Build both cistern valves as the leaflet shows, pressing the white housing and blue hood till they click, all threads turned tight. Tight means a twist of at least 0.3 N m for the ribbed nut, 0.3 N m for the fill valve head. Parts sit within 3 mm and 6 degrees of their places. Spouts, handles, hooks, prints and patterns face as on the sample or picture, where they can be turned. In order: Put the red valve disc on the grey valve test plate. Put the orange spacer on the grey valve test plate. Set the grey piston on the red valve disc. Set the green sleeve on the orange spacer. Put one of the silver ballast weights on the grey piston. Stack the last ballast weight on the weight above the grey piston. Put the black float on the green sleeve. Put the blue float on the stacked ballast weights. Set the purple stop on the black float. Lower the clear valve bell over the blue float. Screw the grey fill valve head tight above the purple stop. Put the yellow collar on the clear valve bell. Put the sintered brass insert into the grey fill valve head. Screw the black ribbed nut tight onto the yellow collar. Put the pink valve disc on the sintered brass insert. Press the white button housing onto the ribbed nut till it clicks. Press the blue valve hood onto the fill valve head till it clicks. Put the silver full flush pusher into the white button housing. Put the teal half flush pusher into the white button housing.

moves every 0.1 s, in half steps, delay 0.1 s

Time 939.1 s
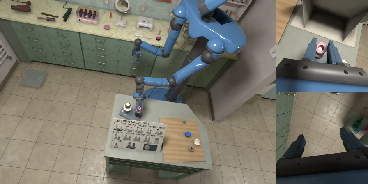C555 R541843597500600500550500414094e618807591 L549807420510567426401500486030e618787484

hold
L503508500
L503516500
L501518499501500501500
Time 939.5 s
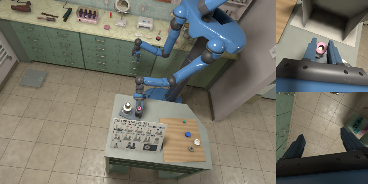C555 R541843597500600500550500414094e618807591 L549810420510567426401500486030e618787484

L500518500
L500516500500500500500
L500512500500500500510
L500506500
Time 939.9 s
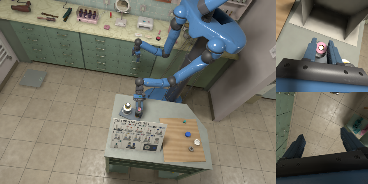C555 R541843596500600500550500414094e618807591 L549813420510567427401500486030e619788484

hold
hold
hold
hold
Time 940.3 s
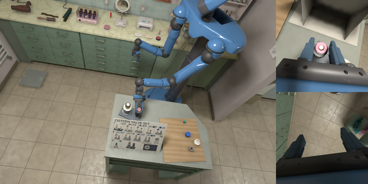C555 R541843596500600500550500414094e618807591 L549813420510567427401500486040e619788484

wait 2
L501488501
L504474498500500500520
L525464490503498503500
L550464480507496504500
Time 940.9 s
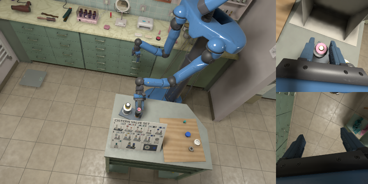C555 R541843597500600500550500413094e618807591 L550809420510568427401500486040e620788483

L575482470513496506500
L590504465515494508500
L596518462515492508500
L596522462517492507500
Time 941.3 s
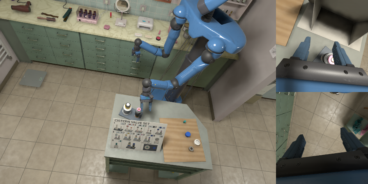C555 R541843597500600500550500414094e618807591 L567807413509575434402496482060e632795480

L594522463517492507500
L593522465516492506500
L594522463516492506500
L594522463515492508500
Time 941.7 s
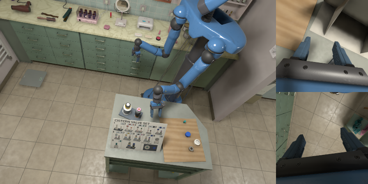C555 R541843597500600500550500413094e618807591 L591813404508584446403493475060e644800477

L594522463516492506500
L594522463516492506500
L593522462514492505500
L593522465514492505500
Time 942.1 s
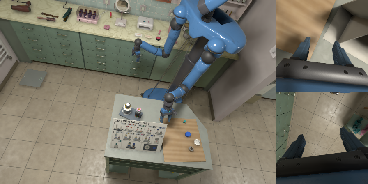C555 R541843597500600500550500414094e618807591 L609817397506590456405491469060e654802475

L593522465517492505500
L594522463517492505500
L594520463514490505500
L593520465514490505500
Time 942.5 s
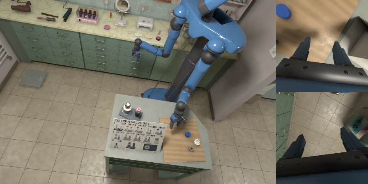C555 R541843597500600500550500414094e618807591 L630822389504595468408491462060e660802471

L593520465517492505500
L594520463517492505500
L594520463516490503500
L594520463514490502500
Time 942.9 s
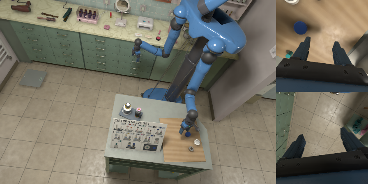C555 R541843597500600500550500414094e618807591 L653828380502598482411493454060e666799463

L593520465517492502500
L590520465517492502500
L586522467514492502500
L576524471511492502500
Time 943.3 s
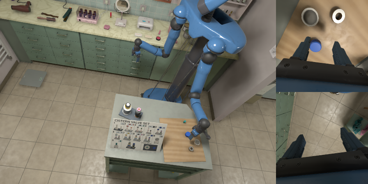C555 R541843596500600500550500414094e618807591 L673833372501600495414498448060e673794452

L555524480510494501500
L533520487506496500500
L517514493
L504508498
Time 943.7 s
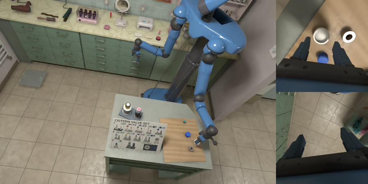C555 R541843596500600500550500414094e618807591 L682837368500600500416500445060e676791447

L500502500
hold
L500500500
hold
L500502500
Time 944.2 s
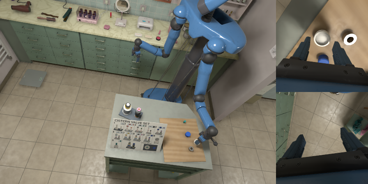C555 R541843596500600500550500414094e618807591 L682838368500600499416500445060e676791448

L499510501
L499520501501500501500
L500536500
L500546500
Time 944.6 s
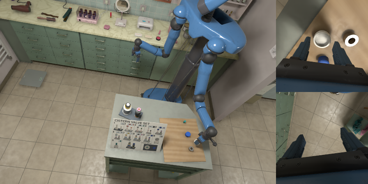C555 R541843597500600500550500414094e618807591 L682842369500600500416500445060e676791448

L500540500
L499526499
hold
L499502501
